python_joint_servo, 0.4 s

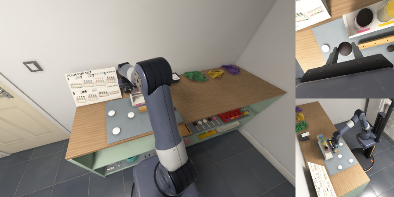R joints -12 39 68 -3 57 12, 628 109 223, 26 1 -96, 1 -100 -1, 44. Torso joints 576. Base. Head -17 46. Camera 19 131 743, 67 -20 -72, -28 -96 0
arm.servo_j([-0.204, 0.689, 1.195, -0.047, 0.994, 0.211])
arm.gripper.move(0.044)
torso.move(0.576)
base.move(0.000, 0.000, 0.000)
head.move(-0.289, 0.797)

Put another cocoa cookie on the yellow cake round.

arm.servo_j([-0.036, 0.742, 1.012, 0.001, 1.119, 0.023])
arm.gripper.move(0.041)
